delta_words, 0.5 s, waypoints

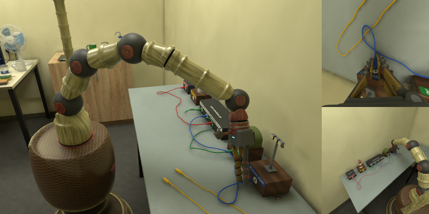R 287 611 621, 9 90 -43, -17 43 88, 10. Base. Camera 1452, -1 46 89, 100 1 0

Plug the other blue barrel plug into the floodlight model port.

R right 15 up 2 away 4 tipaway 0 close 10 B500500500
